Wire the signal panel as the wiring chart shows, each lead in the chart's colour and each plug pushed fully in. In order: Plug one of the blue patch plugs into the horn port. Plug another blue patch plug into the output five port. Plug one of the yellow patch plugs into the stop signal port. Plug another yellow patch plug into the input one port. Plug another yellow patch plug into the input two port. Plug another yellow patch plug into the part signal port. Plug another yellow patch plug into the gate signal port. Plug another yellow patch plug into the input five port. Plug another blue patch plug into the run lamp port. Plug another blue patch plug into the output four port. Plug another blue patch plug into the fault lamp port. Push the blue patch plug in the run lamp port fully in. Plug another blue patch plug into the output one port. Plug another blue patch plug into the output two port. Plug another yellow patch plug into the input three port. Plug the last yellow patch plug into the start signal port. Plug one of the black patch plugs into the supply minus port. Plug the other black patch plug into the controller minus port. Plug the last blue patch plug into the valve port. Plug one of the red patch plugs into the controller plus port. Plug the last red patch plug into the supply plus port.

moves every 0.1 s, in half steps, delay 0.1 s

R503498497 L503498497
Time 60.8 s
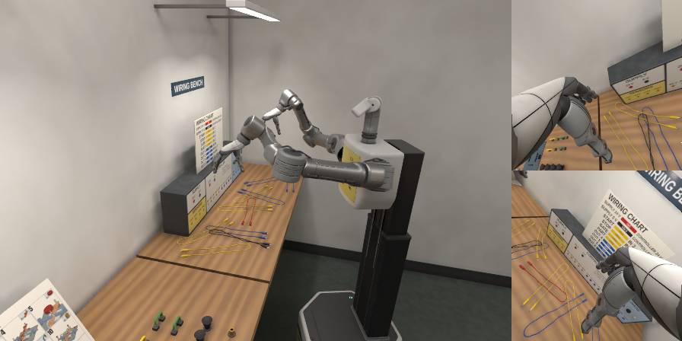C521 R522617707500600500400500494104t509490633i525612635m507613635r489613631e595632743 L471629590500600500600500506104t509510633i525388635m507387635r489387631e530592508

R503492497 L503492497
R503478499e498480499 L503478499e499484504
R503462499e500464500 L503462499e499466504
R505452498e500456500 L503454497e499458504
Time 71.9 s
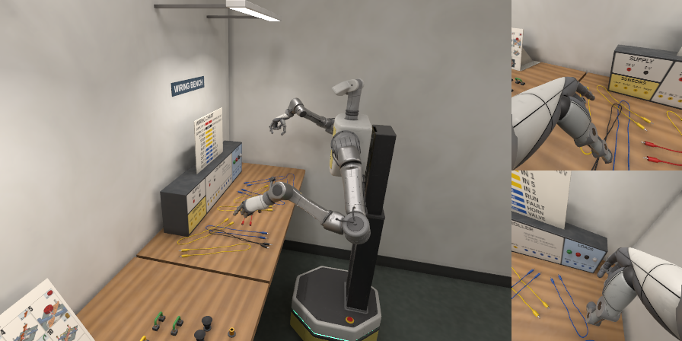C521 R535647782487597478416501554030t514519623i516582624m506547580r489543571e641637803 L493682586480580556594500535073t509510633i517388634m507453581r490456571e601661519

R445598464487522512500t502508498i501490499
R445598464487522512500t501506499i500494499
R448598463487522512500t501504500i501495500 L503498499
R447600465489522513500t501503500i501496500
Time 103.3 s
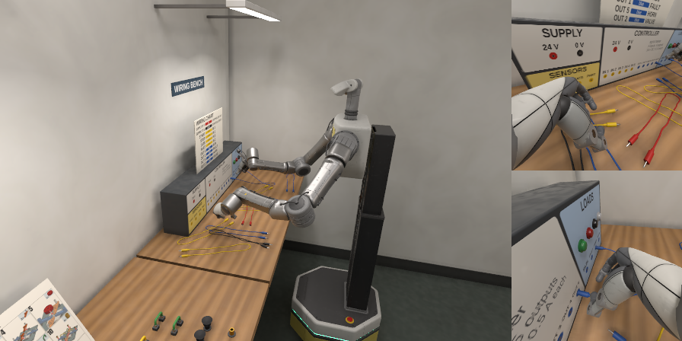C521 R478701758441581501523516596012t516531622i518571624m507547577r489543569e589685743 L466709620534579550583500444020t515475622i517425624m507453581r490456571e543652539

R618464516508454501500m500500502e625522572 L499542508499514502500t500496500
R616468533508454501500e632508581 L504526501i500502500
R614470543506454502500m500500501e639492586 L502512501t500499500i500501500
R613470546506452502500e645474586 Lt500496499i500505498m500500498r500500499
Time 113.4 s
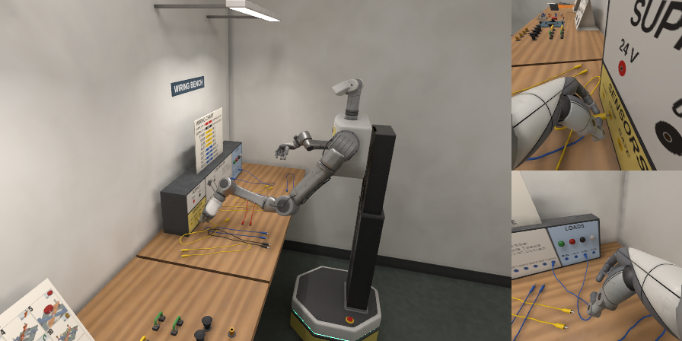C521 R545682777454580461435500576012t516531622i518571624m507547580r489544571e673655784 L431714621448582525519483597001t518462622i519439624m507451568r489454561e542680600

Lt499495498
Lt500494498i501506497m500501501r500500501
Lt500490497i502510495
L499498497t500489496i502512494
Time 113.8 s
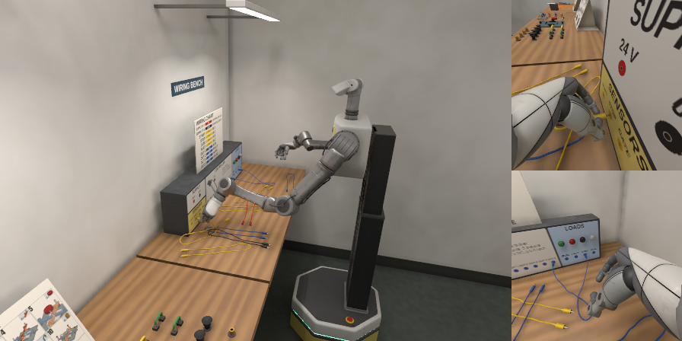C521 R545682777454580461435500576012t516531622i518571624m507547580r489544571e673655784 L431714621448582525519483597000t518462622i519439624m507452569r489454561e542680600

L496498499t500488496m500500499r500500499
L496498500t500488496
L493500502t500485494i502514492
L489500500t501483493i503517490
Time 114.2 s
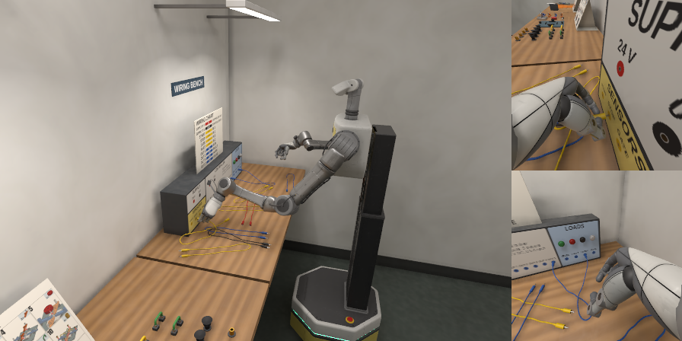C521 R545682777454580461435500576012t516531622i518571624m507547580r489544571e673655784 L430714621448582525519483597000t518461622i519440624m507452568r489454560e541679600

L487498501t501480492i504519489
L487498501t501478490i504521487
L487498501t502475489i505522486
Lt502474488i505523485
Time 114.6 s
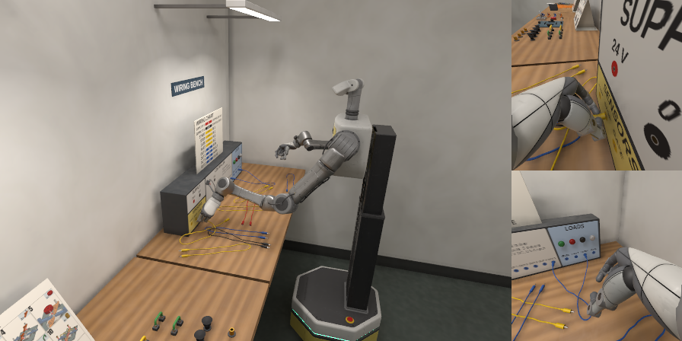C521 R545682777454580461435500576012t516531622i518571624m507547580r489544571e673655784 L428714621448582525519483597000t518461622i520441623m507452568r489454560e540678601

L494498500t502474487
Lt502474487
Lt502474487
Lt502474487
Lt502474487
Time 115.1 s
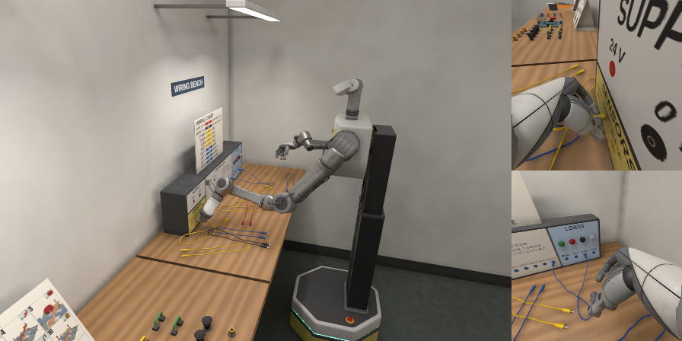C521 R545682777454580461435500576012t516531622i518571624m507547580r489544571e673655784 L428714621448582525519483597000t518461622i519441623m507452568r489454560e540678601

Lt502474487
Lt502480492i504518490
L496498499t500493498i501507497
L501498498t500501500i500500501
Li500499500
L503498499
L503496499t500501500i500500499e496498494
L503490497t500503500i500498499
